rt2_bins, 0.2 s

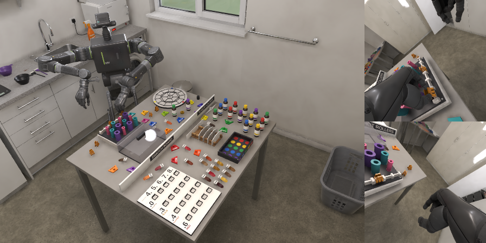R 484 -231 157, 0 0 -100, 88 -48 0, 12, tips 15 28 124, 15 66 126, 6 44 74, -10 40 66, -21 39 60. L 553 -4 105, 0 0 -100, -64 77 0, 5, tips 15 -32 124, 16 -58 125, 7 -45 63, -10 -43 56, -22 -42 51. Base. Camera 2249 81 1313, -76 16 -63, 25 97 -6

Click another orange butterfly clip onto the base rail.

0 128 128 128 128 128 128 223 128 128 128 128 128 128 128 128 128 128 128 128 128 128 128 129 128 124 125 128 125 255 128 128 128 128 128 128 128 128 128 128 128 128 128 128 128 128 128 128
